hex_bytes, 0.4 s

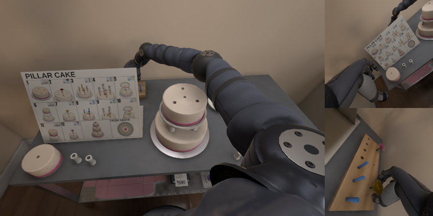R -160 520 670, 6 97 22, -97 0 25, 33, tips 15 21 124, 23 69 126, 6 69 125, -10 40 66, -21 39 60. L -441 256 99, 1 100 -1, -2 -1 -100, 47, tips 15 -5 124, 15 -89 125, 6 -44 74, -9 -40 66, -21 -39 59. Base. Head -35 49. Camera 585, 0 75 66, 100 0 0

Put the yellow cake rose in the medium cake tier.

800800800800800800CEC8028478018007A08018007B280180080080080080080080080080080080080083E800800800800800800800800800800800800800800800800800800800800
